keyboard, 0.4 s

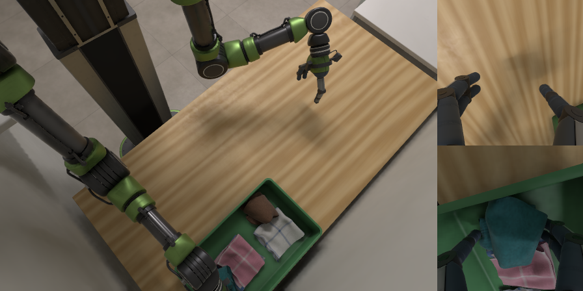R 1 934 -141, 5 100 -7, -56 9 83, 100, tips 0 -59 145, 12 57 147, -12 58 147. L 335 841 520, 5 98 -17, 30 -17 -94, 100, tips 0 59 145, 12 -58 146, -12 -58 146. Base. Camera 1750, 1 94 33, 100 -1 0

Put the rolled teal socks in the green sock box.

R> a2 r4 i1 j1 z20 thumb 0 -9 0 index 0 11 0 middle 0 11 0
